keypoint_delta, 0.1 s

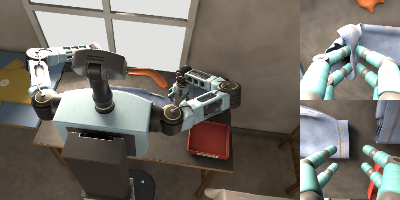R 188 1171 835, -3 100 0, 99 3 -12, 44, tips 19 -30 131, 19 30 131, -19 30 131, -19 -30 131. L -298 1155 968, -17 99 2, 98 17 -12, 1, tips 18 15 130, 19 -2 130, -19 0 130, -19 17 129. Base. Camera 2048, 2 82 57, 100 -2 0

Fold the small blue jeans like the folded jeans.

R500500500495500500504500499t500500500i500500500m500500500r500500500 L534500496483497502492497501t500473485i500537468m500534470r500463477 B500500500
